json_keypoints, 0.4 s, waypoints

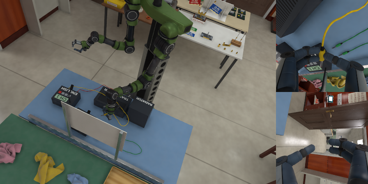R 528 -433 287, 87 -41 -26, 24 -11 96, 32, tips 0 -25 129, 12 24 131, -12 24 131. L 579 270 157, 16 -24 -96, 17 96 -21, 7, tips 0 12 128, 12 -13 131, -12 -12 131. Base. Camera 1063 1008 1631, -45 -43 -78, -81 57 16
{"right": {"points": [423.4, -384.1, 318.5, 522.1, -430.3, 261.8, 534.4, -436.1, 311.9], "thumb": [0.0, -25.1, 129.0], "index": [11.5, 23.9, 130.5], "middle": [-11.5, 23.9, 130.7]}, "left": {"points": [559.1, 299.3, 271.3, 581.2, 283.2, 153.7, 576.4, 257.1, 159.5], "thumb": [0.0, 11.7, 128.3], "index": [11.5, -12.9, 130.6], "middle": [-11.5, -12.3, 130.5]}, "base": [0.0, 0.0, 0.000]}

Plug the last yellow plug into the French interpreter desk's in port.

{"right": {"points": [423.4, -384.4, 318.2, 522.0, -430.6, 261.6, 534.4, -436.4, 311.7], "thumb": [0.0, -25.4, 128.9], "index": [11.5, 23.2, 130.4], "middle": [-11.5, 23.1, 130.5]}, "left": {"points": [571.2, 212.1, 250.4, 592.5, 189.0, 134.2, 598.1, 170.8, 140.5], "thumb": [0.0, 0.9, 122.2], "index": [11.5, -3.2, 125.8], "middle": [-11.5, -3.2, 125.4]}}
